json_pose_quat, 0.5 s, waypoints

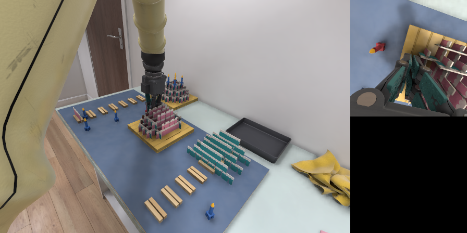R 824 -65 860, -1 0 -100, -53 -85 0, 4. Camera 232 -288 1229, 83 18 -53, 25 -97 6
{"arm": {"position": [0.824, -0.065, 0.860], "rotation": [0.000, -0.961, 0.276, 0.005], "gripper": 0.004}}

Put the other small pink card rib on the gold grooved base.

{"arm": {"position": [0.823, -0.065, 0.873], "rotation": [0.000, -0.962, 0.272, 0.005], "gripper": 0.009}}
